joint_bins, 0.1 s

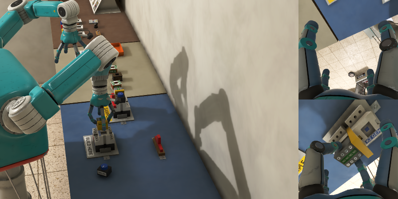R joints 118 19 -119 92 -54 55 92, 401 -37 105, -5 -12 -99, -94 33 1, 37, tips 0 -25 122, 75 0 122, 0 26 123, -76 0 121. L joints 90 64 -60 112 -72 101 -20, 398 217 293, 0 0 -100, 0 -100 0, 126, tips 0 73 123, 73 0 123, 0 -73 123, -73 0 123. Torso joints 491. Base. Camera -299 -1539 1162, 46 74 -50, 85 -53 0

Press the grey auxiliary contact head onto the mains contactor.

130 135 131 129 128 134 116 73 128 130 128 129 128 127 128 127 128 127 128 127 128 128 128 128 128 128 128 255 128 128 128 128 128 128 128 128 128 128 128 128 128 128 128 128
